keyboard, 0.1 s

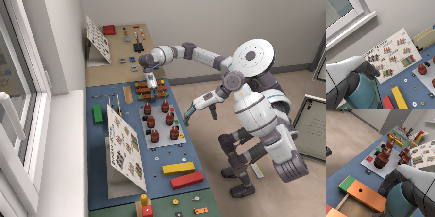R -52 1237 1541, 0 100 0, 21 0 -98, 51, tips 21 22 153, 30 94 154, 6 94 154. L 193 904 952, 0 100 0, 98 0 21, 119, tips 21 14 152, 30 -130 154, 6 -130 154. Base. Camera 1262, 1 66 75, 100 -2 0

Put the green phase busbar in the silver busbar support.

R> x10 index 0 -1 0 middle 0 -1 0
